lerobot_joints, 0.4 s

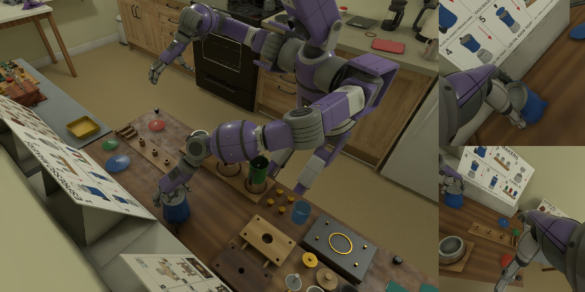R joints 140 84 -90 120 81 -78 37, 460 -340 303, 0 0 -100, 100 0 0, 96, tips 15 -37 106, 21 130 107, 4 130 108, -13 130 104. L joints 122 10 -117 62 74 -44 58, 683 6 100, -1 0 -100, -99 15 1, 96, tips 15 9 124, 23 -102 125, 6 -103 125, -10 -40 66. Torso joints 416. Base. Camera 865 512 832, -42 -58 -70, -81 59 0
{"right_j1.pos": 139.6, "right_j2.pos": 84.2, "right_j3.pos": -89.7, "right_j4.pos": 120.2, "right_j5.pos": 81.2, "right_j6.pos": -78.2, "right_j7.pos": 37.0, "right_grip.pos": 100, "right_thumb_x.pos": 15.3, "right_thumb_y.pos": -36.5, "right_thumb_z.pos": 106.3, "right_index_x.pos": 20.9, "right_index_y.pos": 129.7, "right_index_z.pos": 107.1, "right_middle_x.pos": 3.8, "right_middle_y.pos": 130.5, "right_middle_z.pos": 108.2, "right_ring_x.pos": -12.7, "right_ring_y.pos": 130.4, "right_ring_z.pos": 104.4, "left_j1.pos": 121.8, "left_j2.pos": 9.8, "left_j3.pos": -117.0, "left_j4.pos": 62.0, "left_j5.pos": 74.2, "left_j6.pos": -44.4, "left_j7.pos": 58.4, "left_grip.pos": 100, "left_thumb_x.pos": 14.8, "left_thumb_y.pos": 9.5, "left_thumb_z.pos": 123.9, "left_index_x.pos": 23.2, "left_index_y.pos": -102.4, "left_index_z.pos": 125.2, "left_middle_x.pos": 6.3, "left_middle_y.pos": -102.8, "left_middle_z.pos": 125.4, "left_ring_x.pos": -10.2, "left_ring_y.pos": -40.5, "left_ring_z.pos": 66.0, "t1.pos": 415.8, "forward.pos": 0.0, "left.pos": 0.0, "turn_left.pos": 0.0}

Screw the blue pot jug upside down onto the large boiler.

{"right_j1.pos": 139.6, "right_j2.pos": 84.2, "right_j3.pos": -89.7, "right_j4.pos": 120.2, "right_j5.pos": 81.2, "right_j6.pos": -78.2, "right_j7.pos": 37.0, "right_grip.pos": 100, "right_thumb_x.pos": 15.2, "right_thumb_y.pos": -36.7, "right_thumb_z.pos": 106.2, "right_index_x.pos": 20.8, "right_index_y.pos": 129.9, "right_index_z.pos": 106.6, "right_middle_x.pos": 3.7, "right_middle_y.pos": 130.6, "right_middle_z.pos": 108.2, "right_ring_x.pos": -12.7, "right_ring_y.pos": 130.6, "right_ring_z.pos": 104.2, "left_j1.pos": 121.8, "left_j2.pos": 9.8, "left_j3.pos": -117.0, "left_j4.pos": 62.1, "left_j5.pos": 74.1, "left_j6.pos": -44.4, "left_j7.pos": 58.5, "left_grip.pos": 86, "left_thumb_x.pos": 15.0, "left_thumb_y.pos": 1.5, "left_thumb_z.pos": 124.9, "left_index_x.pos": 24.2, "left_index_y.pos": -95.6, "left_index_z.pos": 125.8, "left_middle_x.pos": 6.2, "left_middle_y.pos": -94.1, "left_middle_z.pos": 125.4, "left_ring_x.pos": -10.3, "left_ring_y.pos": -40.6, "left_ring_z.pos": 65.5, "t1.pos": 415.8, "forward.pos": -0.1, "left.pos": -0.2, "turn_left.pos": 0.0}
